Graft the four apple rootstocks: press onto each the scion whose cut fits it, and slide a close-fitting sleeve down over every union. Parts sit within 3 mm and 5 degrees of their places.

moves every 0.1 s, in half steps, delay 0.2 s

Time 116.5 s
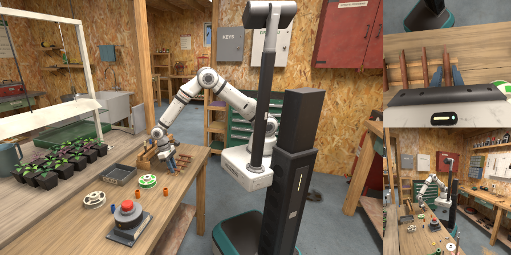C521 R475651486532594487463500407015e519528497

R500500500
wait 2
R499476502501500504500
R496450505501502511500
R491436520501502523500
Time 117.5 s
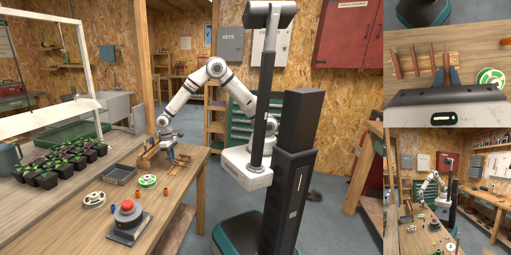C521 R472636493508599488462491408014e533514501

R477458556508502545500
R477458556511504544500
R477456558513504544500
R478454560514502545500
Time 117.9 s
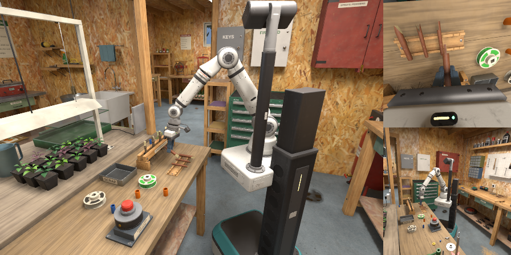C521 R467627505474596494464484408014e546504505

R480454561517502544500
R480454559518504542500
R480452561520504542500
R481450563522504541500
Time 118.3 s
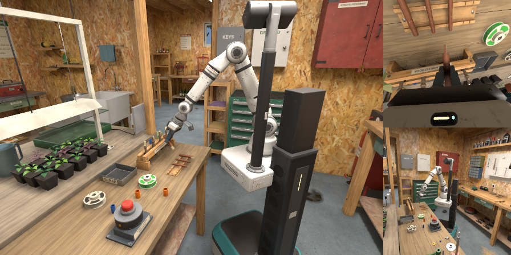C521 R462617518445583505468485407014e556500507

R482450566525506540500
R482448566525506538500
R481448563525506538500
R472452564526506536500
